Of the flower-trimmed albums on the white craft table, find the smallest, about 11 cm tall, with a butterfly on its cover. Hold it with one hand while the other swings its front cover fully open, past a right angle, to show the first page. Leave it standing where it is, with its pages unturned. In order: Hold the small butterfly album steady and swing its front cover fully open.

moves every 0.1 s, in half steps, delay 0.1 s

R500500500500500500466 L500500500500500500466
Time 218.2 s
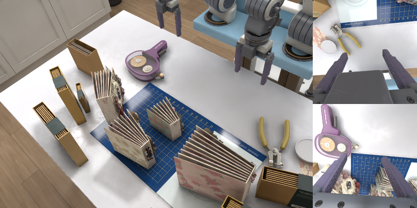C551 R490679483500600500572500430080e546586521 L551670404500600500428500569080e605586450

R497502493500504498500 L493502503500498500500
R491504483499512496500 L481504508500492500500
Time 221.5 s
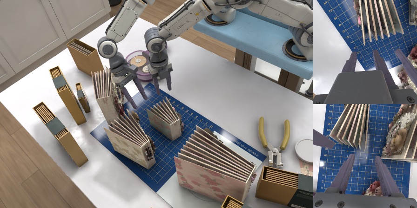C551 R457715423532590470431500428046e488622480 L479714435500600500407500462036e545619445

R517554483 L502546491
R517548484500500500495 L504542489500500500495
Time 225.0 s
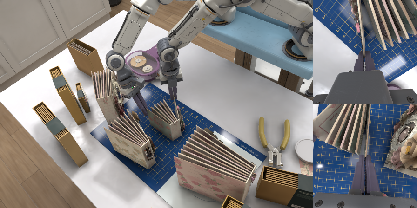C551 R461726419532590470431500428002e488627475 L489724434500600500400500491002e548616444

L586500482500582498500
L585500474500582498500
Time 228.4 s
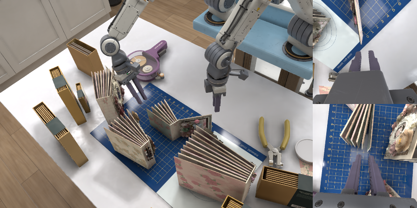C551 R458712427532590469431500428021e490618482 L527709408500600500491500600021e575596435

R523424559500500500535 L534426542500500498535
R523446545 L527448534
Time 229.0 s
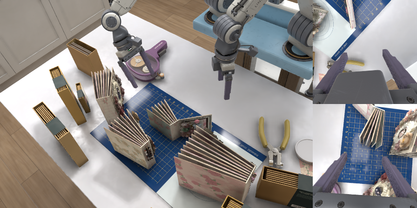C551 R462698438531590469431499428080e498606491 L534695416500600500491500600080e588590443

R500500502
hold
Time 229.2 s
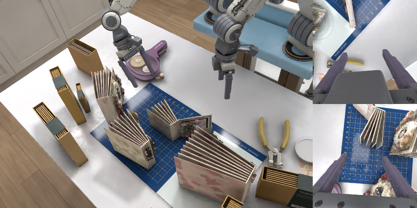C551 R462697438532590469431500428080e498606491 L534695416500600500491500600080e588590443

hold
hold
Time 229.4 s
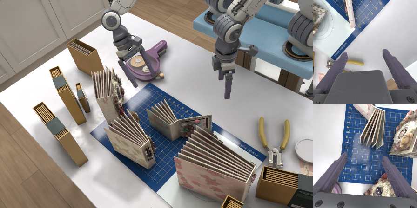C551 R463697438532590469431500428080e498606491 L534695416500600500491500600080e588590443

hold
hold
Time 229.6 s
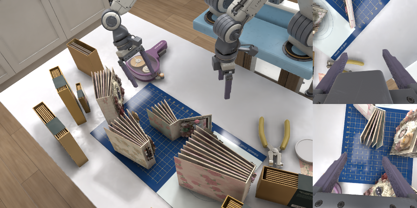C551 R462698438532590469431500428080e498606491 L534695416500600500491500600080e588590443

hold
hold
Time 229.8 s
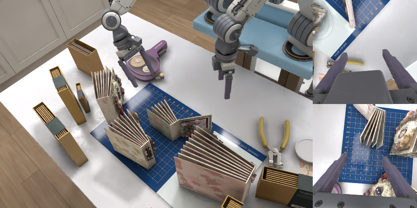C551 R462698438532590469431500428080e498606491 L534695416500600500491500600080e588590443

done
